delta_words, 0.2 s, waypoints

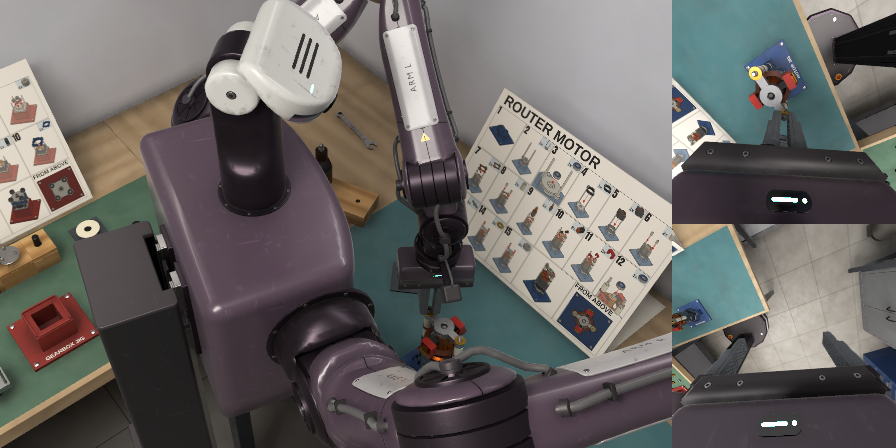R 387 811 319, 0 100 0, 39 0 -92, 110. L 145 1086 778, 0 100 -1, -100 0 -4, 9. Base. Camera 1269, 0 75 66, 100 0 0

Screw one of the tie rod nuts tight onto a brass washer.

R right 0 tipaway 0 L left 1 up 1 cw 29 close 9 B500500500
